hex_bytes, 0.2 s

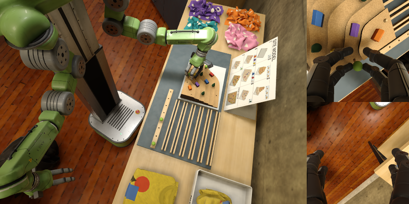R -394 807 18, 0 100 0, 91 0 41, 126, tips 18 -74 147, 18 74 147, -18 74 147, -18 -74 147. L 242 908 610, -16 95 -27, -73 -30 -62, 17, tips 19 17 146, 18 -17 147, -18 -17 147, -18 17 147. Base. Camera 1028, 1 90 43, 100 -1 0

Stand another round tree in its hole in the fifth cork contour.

8008008008008008000008008008008008008008008008008008008007E97F081B7ED8067FFDC9800800800800800800800800800800800800800800800
